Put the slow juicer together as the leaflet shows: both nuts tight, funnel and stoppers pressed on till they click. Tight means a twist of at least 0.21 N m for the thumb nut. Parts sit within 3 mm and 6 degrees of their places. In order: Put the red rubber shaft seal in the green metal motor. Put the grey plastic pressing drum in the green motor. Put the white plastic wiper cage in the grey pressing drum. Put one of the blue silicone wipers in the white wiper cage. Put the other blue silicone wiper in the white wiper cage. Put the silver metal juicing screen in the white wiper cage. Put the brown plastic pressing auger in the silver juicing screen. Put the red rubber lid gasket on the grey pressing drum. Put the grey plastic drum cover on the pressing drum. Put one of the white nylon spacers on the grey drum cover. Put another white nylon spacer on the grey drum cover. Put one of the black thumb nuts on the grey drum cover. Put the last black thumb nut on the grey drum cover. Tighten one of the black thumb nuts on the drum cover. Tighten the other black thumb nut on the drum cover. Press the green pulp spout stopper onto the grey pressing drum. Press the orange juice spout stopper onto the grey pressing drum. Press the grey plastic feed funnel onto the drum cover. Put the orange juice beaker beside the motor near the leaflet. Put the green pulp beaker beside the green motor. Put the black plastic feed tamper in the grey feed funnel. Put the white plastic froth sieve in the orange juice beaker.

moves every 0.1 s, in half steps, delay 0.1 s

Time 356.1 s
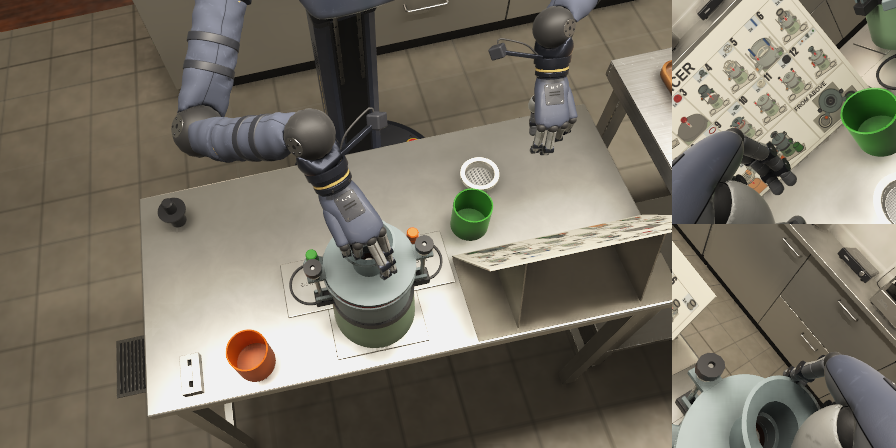C561 R492718360502600501552500415096t515487623i523606624m506606625r490541564l479539557e418710416 L577753432500600500495500600027t515474624i523432626m506432625r490460566l479461560e625688519

R498460499
R500468500i501502499r500499501
R500484500
hold
hold
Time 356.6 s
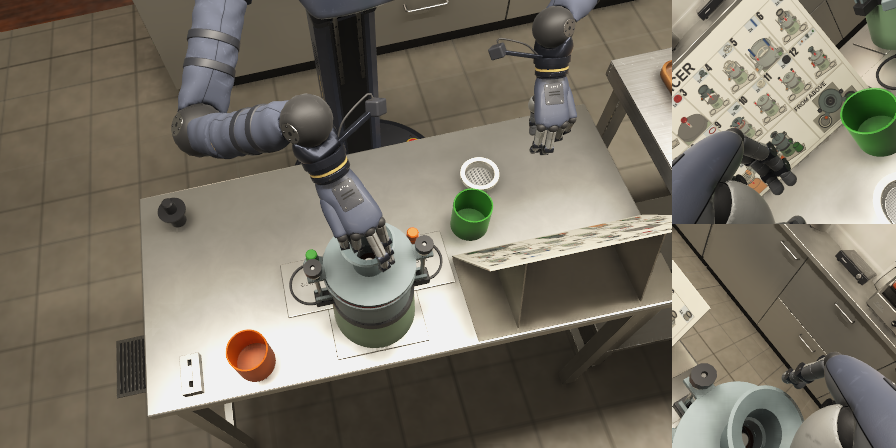C561 R492710360501600502552501415096t515488623i523602625m506606625r490540566l478539559e420706413 L577753432500600500495500600027t515474624i523432626m506432625r490460566l479461560e625688519

R496482499t500501500i500503499m500499500
R490468497499500504500
R476476489498500506500
R459496481496498505500
R440522473494496508500
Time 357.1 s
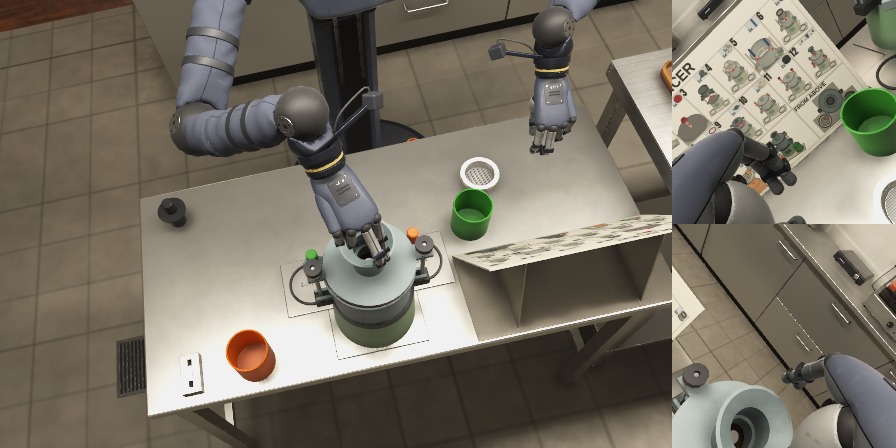C561 R489706359499600501552502415096t515488623i523603625m506605625r490540566l478539559e419703412 L577753432500600500495500600027t515474624i523432626m506432625r490460566l479461560e625688519

R428548469493496512500
R425562469491496515500
R429568470486496517500
R434572471483494522500
R435574472482492524500
